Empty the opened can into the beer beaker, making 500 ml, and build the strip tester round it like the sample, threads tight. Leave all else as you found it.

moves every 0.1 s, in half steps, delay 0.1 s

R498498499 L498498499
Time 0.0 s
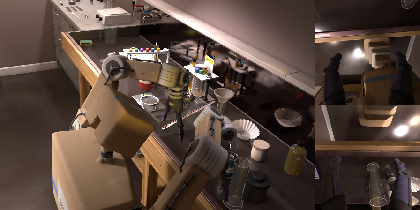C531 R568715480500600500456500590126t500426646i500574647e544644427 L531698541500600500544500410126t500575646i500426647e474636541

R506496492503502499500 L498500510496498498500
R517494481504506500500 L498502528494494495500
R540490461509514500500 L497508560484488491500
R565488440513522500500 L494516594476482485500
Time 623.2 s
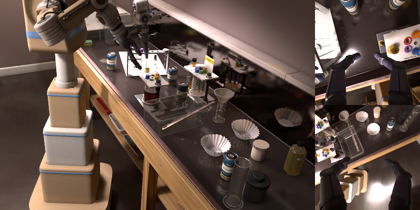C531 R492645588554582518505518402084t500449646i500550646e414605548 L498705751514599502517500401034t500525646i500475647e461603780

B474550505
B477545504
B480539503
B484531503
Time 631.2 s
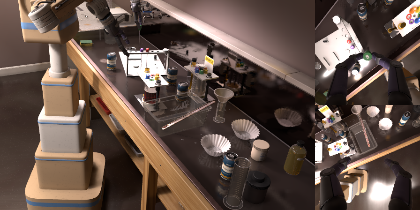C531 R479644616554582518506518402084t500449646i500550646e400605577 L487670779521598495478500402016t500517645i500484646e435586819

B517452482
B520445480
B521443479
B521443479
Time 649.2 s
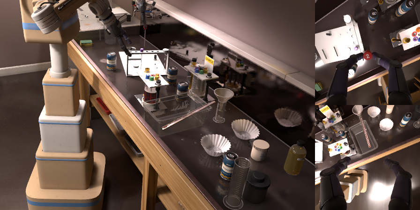C531 R481645618553582519507518402084t500449646i500550646e402605579 L495669785521598500503500400016t500517646i500485646e438586815

B506487497
B512474493
B519462490
B523453488
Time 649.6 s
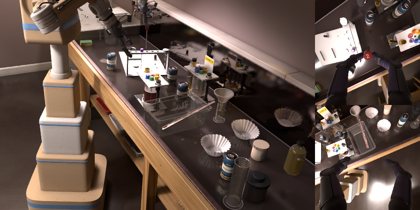C531 R482644611554582518506518402084t500449646i500550646e403605573 L499669777521598499501499400016t500517646i500485646e441587809

B526448487
B526446486
B524450487
B522455488
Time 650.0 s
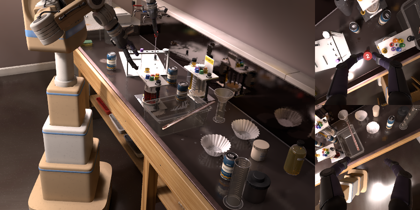C531 R491646583554582517502519402084t500449646i500550646e409605552 L514670748520598500497500400016t500517646i500485646e456587786

B516467491
B509481495
B504493498
hold
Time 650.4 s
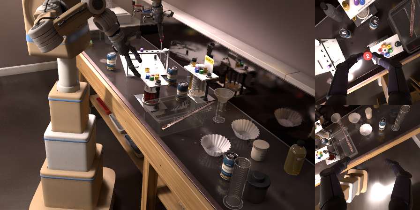C531 R494645568555582516500519402084t500449646i500550646e412605536 L520669733521598499495500400016t500517646i500485646e465586770

hold
hold
hold
hold
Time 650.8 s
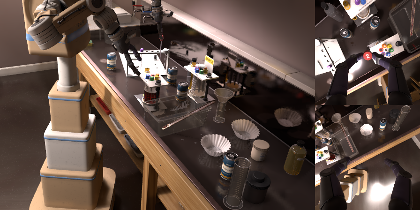C531 R493645570555582515500518402084t500449646i500550646e412605536 L520669735521598499495500400016t500517646i500485646e466586769

hold
hold
hold
hold
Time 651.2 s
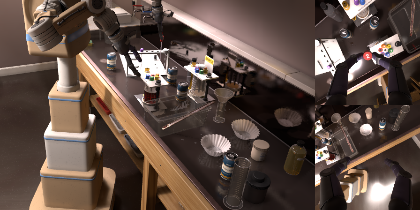C531 R494645569555582515500519402084t500449646i500550646e412605536 L520669734521598499495500400016t500517646i500485646e466587769

L492498485
L483500462
L467506432
L456514413500498500500
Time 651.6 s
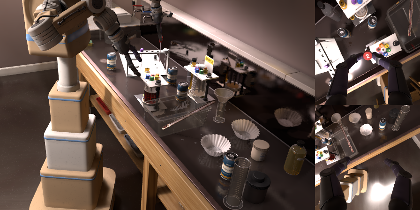C531 R494645569555582515500518402084t500449646i500550646e412605536 L518670729521598499495500400016t500517646i500485646e466586767

L460536424500488500500
L471552447498480499500
L483546476498484499500
L491532495
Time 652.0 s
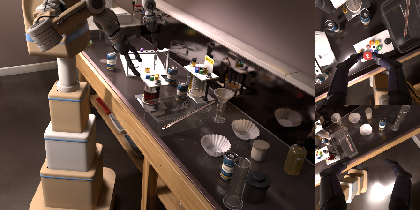C531 R494645569555582515500519402084t500449646i500550646e412605536 L511679714521598501505500400016t500517646i500485646e470592757

L496518504
L497508505
hold
L497498501
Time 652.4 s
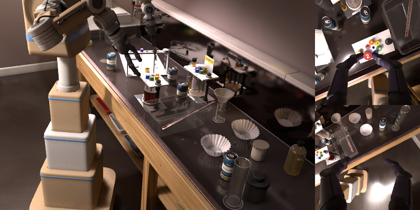C531 R494645569555582515500518402084t500449646i500550646e412605536 L511682714521598501506500400016t500517646i500485646e471594756

hold
hold
L496500504
L496504504
